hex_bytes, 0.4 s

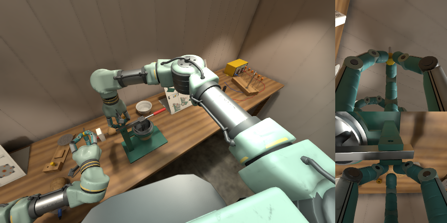R -227 470 381, -6 100 4, -100 -5 -6, 10, tips 0 -13 147, 11 6 146, -11 6 146. L -362 469 310, -54 5 84, -73 -51 -44, 9, tips 0 11 146, 11 -7 146, -11 -6 146. Base. Head -17 45. Camera 683, 0 71 70, 100 0 0

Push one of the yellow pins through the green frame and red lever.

8007FC7FF800800800EE08008008008008008008008008005A35A74A67F67CE6D3FFF800800800800800800800800800800800800800800
